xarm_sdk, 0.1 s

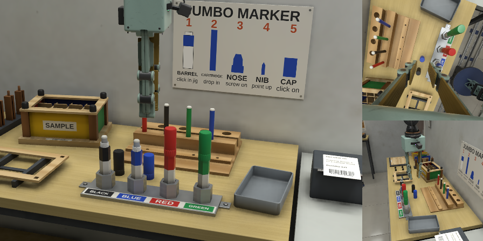R 829 -274 181, 1 0 -100, -99 -14 0, 40. Camera -163 -594 508, 92 23 -33, 25 -97 2
arm.set_servo_cartesian([828.9, -273.6, 181.4, -179.7, -0.2, -81.8])
arm.set_gripper_position(191)

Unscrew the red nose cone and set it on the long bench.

arm.set_servo_cartesian([815.7, -286.0, 204.4, -180.2, -0.1, -101.8])
